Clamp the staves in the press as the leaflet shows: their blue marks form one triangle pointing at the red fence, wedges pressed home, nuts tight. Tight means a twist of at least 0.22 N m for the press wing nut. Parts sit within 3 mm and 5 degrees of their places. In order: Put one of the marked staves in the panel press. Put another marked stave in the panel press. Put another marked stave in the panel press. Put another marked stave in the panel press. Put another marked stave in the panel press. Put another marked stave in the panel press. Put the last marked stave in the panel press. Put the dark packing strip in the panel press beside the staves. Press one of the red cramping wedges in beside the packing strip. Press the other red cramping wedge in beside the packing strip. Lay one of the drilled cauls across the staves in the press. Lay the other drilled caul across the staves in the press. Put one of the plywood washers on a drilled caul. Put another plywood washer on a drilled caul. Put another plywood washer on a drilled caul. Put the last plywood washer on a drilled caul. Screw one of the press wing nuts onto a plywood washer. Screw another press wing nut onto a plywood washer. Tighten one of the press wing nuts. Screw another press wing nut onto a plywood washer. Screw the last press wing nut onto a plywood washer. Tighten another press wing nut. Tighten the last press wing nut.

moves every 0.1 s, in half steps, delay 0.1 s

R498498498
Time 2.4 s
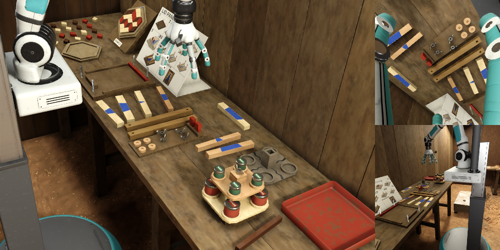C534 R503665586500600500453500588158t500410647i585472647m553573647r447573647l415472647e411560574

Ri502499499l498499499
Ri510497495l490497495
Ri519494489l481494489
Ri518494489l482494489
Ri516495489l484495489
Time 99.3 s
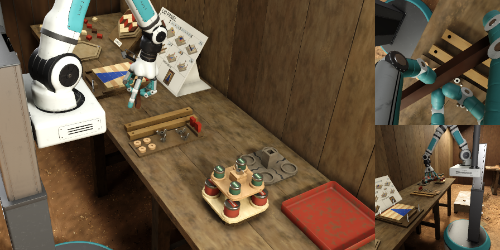C534 R462709612477597496596523512014t500484632i589471645m508512631r492512631l407469644e439568564

R431512617504478499500
R430512620504480499500
R430512620502480500500
R430514620502480500500
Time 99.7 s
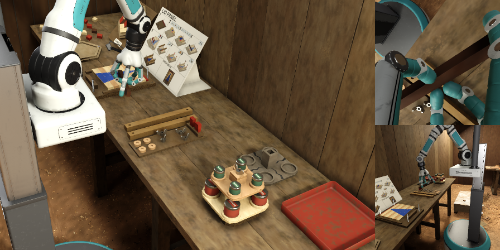C534 R447712637479597493593522528016t500484633i589471645m510512632r490512631l407469644e434574579

R430514620502482500500
R430512620504484499500
R428512620504484499500
R427512618502486500500
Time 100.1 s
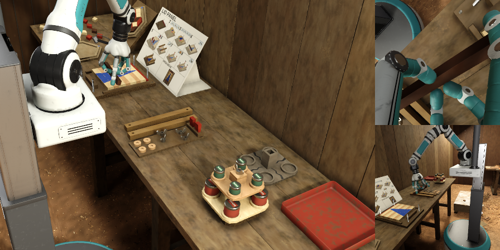C534 R432715663481598490589521541016t500484633i589471645m510512632r490512631l407469644e427585594

R429512618502488500500
R433512613502492502500
R437512604502496502500
R451508583m499493495
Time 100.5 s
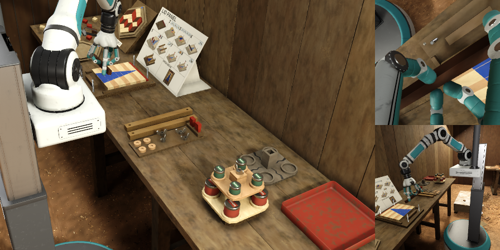C534 R417718688482598489585521549016t500484633i589471645m510512632r490512631l407469644e420602608

R464504558
R483500528
R493500507502500500500
hold
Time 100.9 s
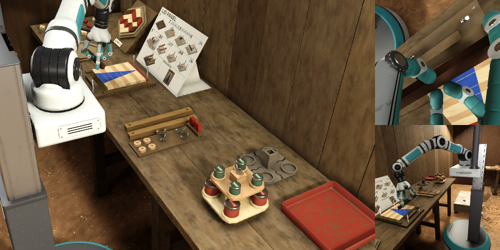C534 R409720702482598489584521550016t500484633i589471645m510512632r490512631l407469644e416616615

hold
Rr501494497
hold
R501496496
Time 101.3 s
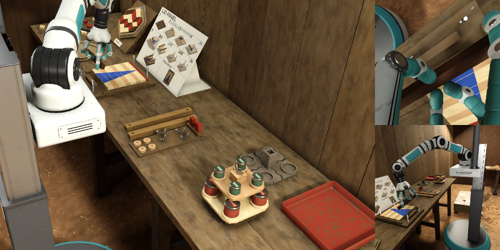C534 R409720702482598489584521550016t500484633i589471645m510512632r490512632l407469644e416616615

R503498493
hold
hold
hold
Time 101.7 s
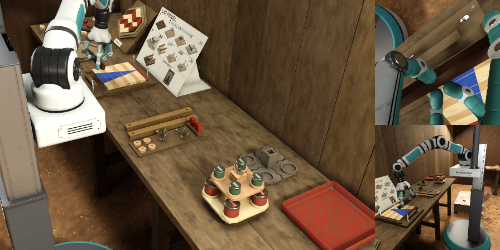C534 R409720701482598490584521550016t500484633i589471645m510512632r490512632l407469644e417616615

R500516498503500495500
R500538498506500491500
R500562498509500486500
R502572500513502483500
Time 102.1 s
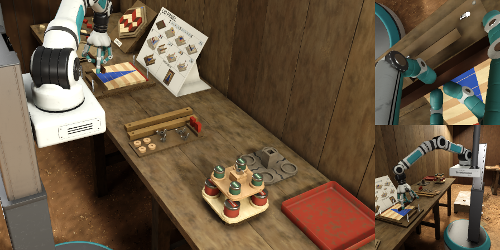C534 R409728702488599493585513550016t500484633i589471645m510512632r490512632l407469644e415618615

R502574498510502488500
R502564498
R502546498
R502528498
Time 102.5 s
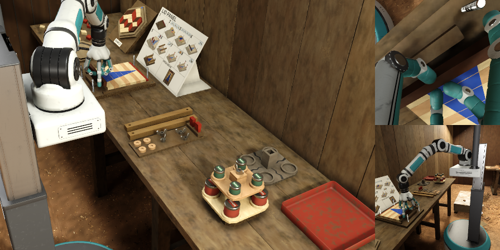C534 R410742702493600497586507550016t500484633i589471645m510512632r490512632l407469644e414623617

R502516500
R504512499
hold
R502500498m498494495r502495497
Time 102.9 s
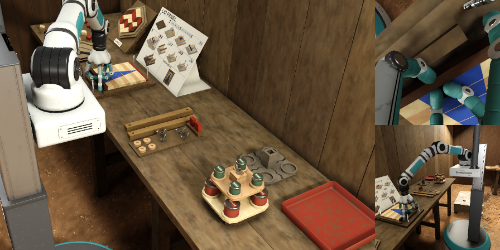C534 R410746702493600497586507550016t500483633i589471645m510512632r490512632l407469644e414627618

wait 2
Rt500505497m499497498r501497499
R502498500t500499500m500499500r500499500
Rm500501500r500501500
Rt500499500m501501500r499501500
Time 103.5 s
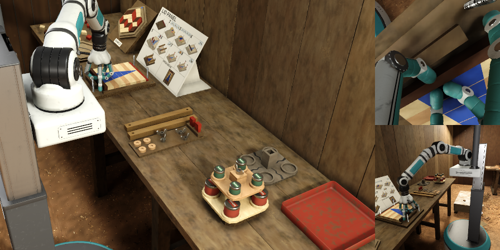C534 R410746702493600498586507550016t500483633i589471645m510512632r490512632l407469644e414627618

Rt500499500m501502500r499502500
Rm502502500r498502500
Rt500498499m502502500
hold
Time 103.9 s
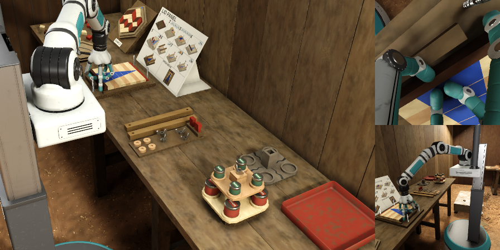C534 R411746702493600498586507550020t500481633i589471645m511513632r489513632l407469644e414627618

hold
Ri502499499m500501500r500501500l499500499
Rt500501500
hold
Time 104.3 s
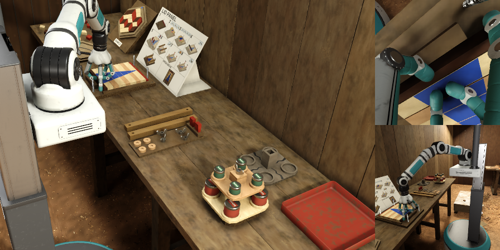C534 R411746703493600498586507550023t500479632i589471645m512514632r488514632l407470644e414627618

hold
hold
hold
hold
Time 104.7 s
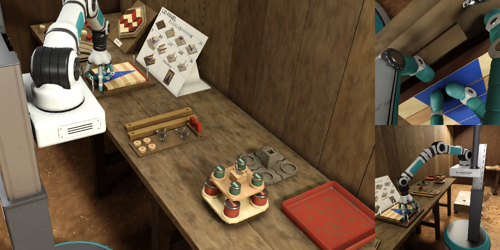C534 R411746703493600498586507550023t500480632i591471644m512515632r488515632l406469643e414627618

R499494496499500496500i509497495l492497495
R501490494499500494500i515495491m500501500r500501500l488496492
R500490490496500491500i515495490r500501501l487496491
R500494488495500487500i513496490m500501501l489497491
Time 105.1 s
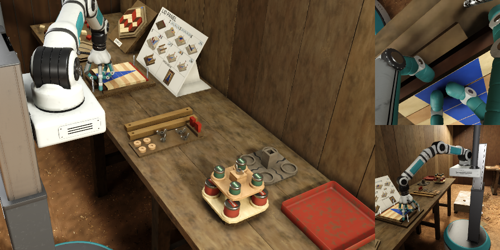C534 R411745702496600497586505550023t500480632i598468640m512515632r488515632l400467639e413627618

R500498490495500485500i509497493l492498493
R501498494495500487500i506498495
R504498497498500492500l497499497
R506498499
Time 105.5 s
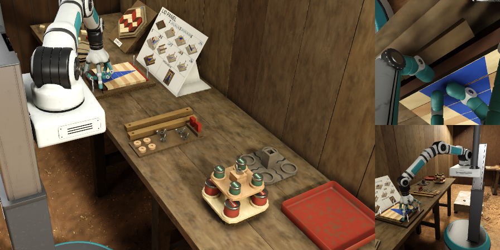C534 R411745701505600493587499550024t500480632i612464630m512516633r488516633l389464631e411628618

R506498501i503499497l499499499
R506498501i503499498
R504498501i504499496
R504496499i502499498
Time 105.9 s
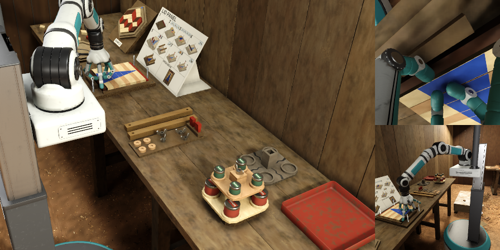C534 R413745701507600494587498550024t500480632i611464631m512516633r488516633l387463629e411628618

hold
hold
R495498495
R493498493
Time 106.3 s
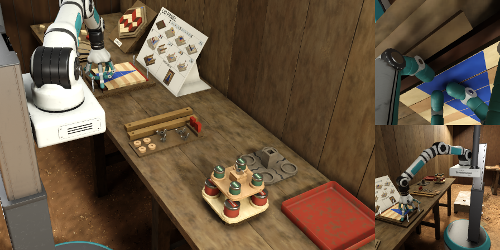C534 R413745702506600494587498550024t500480632i614463628m512516633r488516633l387463629e411628618

hold
hold
hold
R498492490499504494500
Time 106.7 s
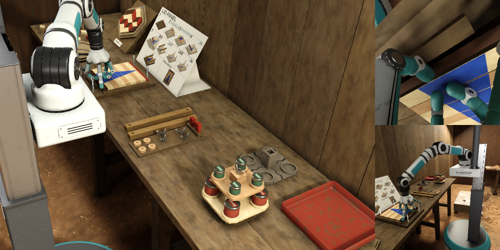C534 R412745701507600494587498550024t500480632i613463629m512516633r488516633l387463629e411628618

R496488480499510486500
R495486473500514482500
R494488471498516478500
R493492473498516478500
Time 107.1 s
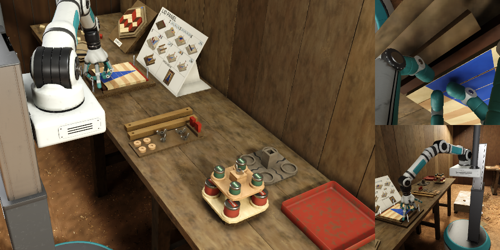C534 R412743698514599493589490544024t500480632i613463629m512516633r488516633l387463629e408624617

R493498477498512482500
R495502485500508488500
R499504494499504494500
R502502500
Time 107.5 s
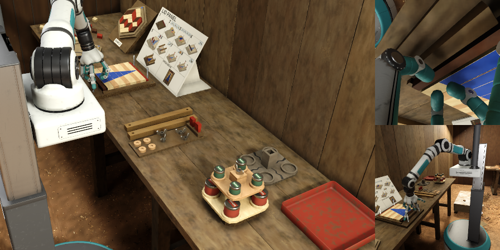C534 R411743694527596489591479536024t500480632i613463629m512516633r488516633l387463629e404624617

R506498501
R508496500
R508498500
R506498501
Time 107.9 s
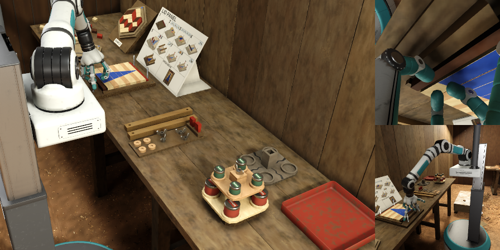C534 R412743694527596489591479536024t500480632i613463629m512516633r488516633l387463629e404625617

R504498501
hold
hold
R497496496i499501501
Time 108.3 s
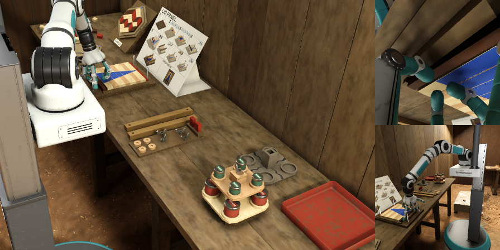C534 R413743695527596489591479536024t500480632i613463629m512516633r488516633l387463629e405626617

R495496495i500501500
R495496495
hold
hold
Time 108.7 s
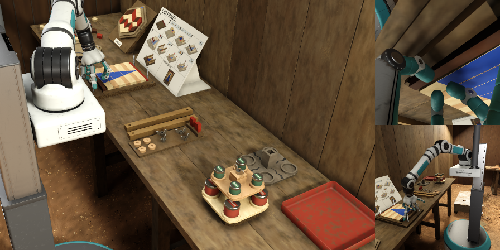C534 R413743694527596489591479536024t500480632i613464629m512516633r488516633l387463629e405625617

hold
R480484490499518476500
R464474483497534454500
R471480487497526464500
R495492495
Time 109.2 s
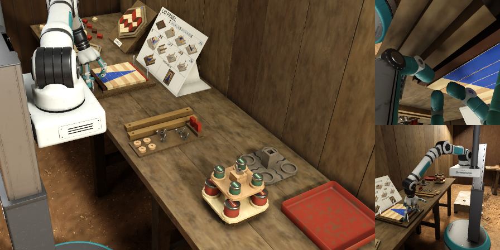C534 R409740693540590484590464525024t500480632i613464629m512516633r488516633l387463629e399629617

R508496498
hold
R504498499i499501501
hold
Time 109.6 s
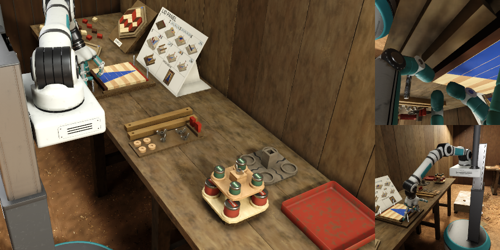C534 R409739692545588481589460522024t500480632i613462628m512516633r488516633l387463629e397632617

R499498496i499502502
R497496494i499503502
R493494493
R491494494
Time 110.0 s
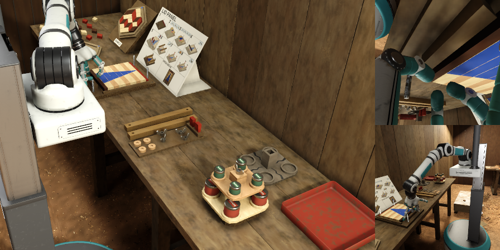C534 R409739692545588482589460522024t500480632i613462629m512516633r488516633l387463629e397632617

R493496495
Ri500500499
Ri501499499
Ri501499499
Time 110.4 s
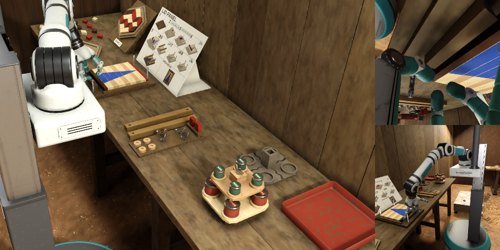C534 R407739692545588481589459522024t500480632i612464630m512516633r488516633l387463629e396631617

R499494496
R499478496
R500458498
R502450498
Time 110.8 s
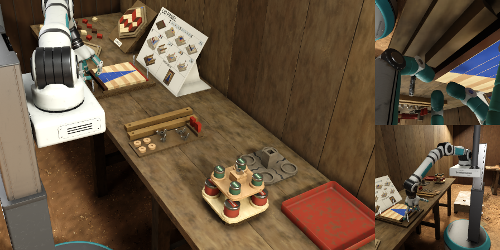C534 R407737692545588481589459522024t500480632i613463629m512516633r488516633l387463629e396630617

R501456496
R499472496
R500488498
hold
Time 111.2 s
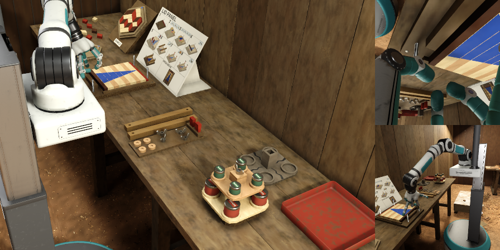C534 R407729692544588482589459522024t500480632i613463629m512516633r488516633l387463629e397624615

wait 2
Rt500499501r500501500
Rt500491507m505507506r495507506
Rt500472516m517524516r483524516
Rt500446516m532544516r468544516
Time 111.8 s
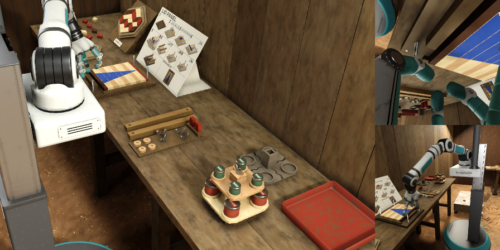C534 R407729692545588481589459522027t500478634i613463629m513517634r487517634l387463629e397624615

Rt500444507m533545508r467545508
Rm523532499r477532499
Rt500480496m513518496r487518496
Rm506509497r494509497
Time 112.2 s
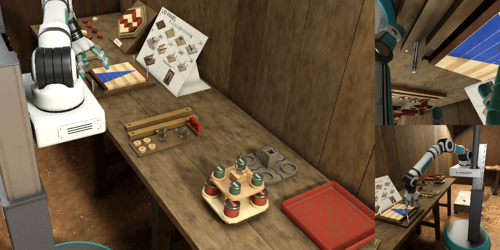C534 R407729692545588481589459522149t500416648i613463629m548566649r452566649l387463629e397624615

hold
Rt500498499
R501496496t500505500m500499500r501499500
R503484495t500510500m497496500r503496500
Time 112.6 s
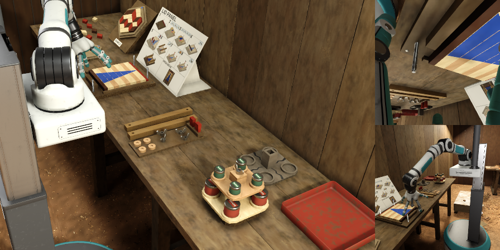C534 R407729692545588481589459522158t500410647i613463629m553572647r448572647l387463629e397624615

R509470492t500512500m495493500r505493500
R521462482t500510499m494492499r506492499
R535462471t500507499m494492499r506492499
R550468462501498504500t500505500m494492500r506492500
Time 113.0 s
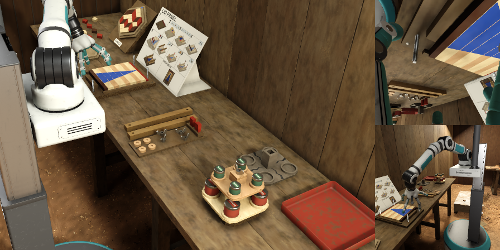C534 R410724690545588481589459522143t500423647i613463629m548565647r453565647l387463629e398618614

R558476454503496506500t500504500m494492500r506492500
R564484451503496506500t500505500m493491500r506491500
R563490449501496506500t500506500m493491500r507490500
R564494451501494506500t500507500m493491500r507490500
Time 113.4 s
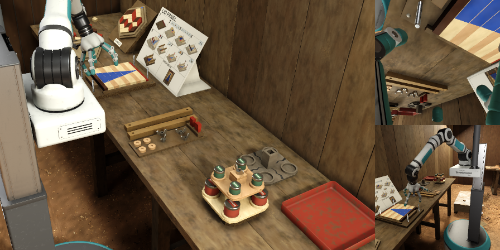C534 R421719681542589484590462523122t500429647i613463629m540555647r460555646l387463629e405603608

R564496451503494506500t500507500m493491500r507490500
R564500451504494507500t500507500m493490500r507491500
R563502449502494508500t500508500m493490500r507491500
R564504451502494508500t500508500m493490500r507491500
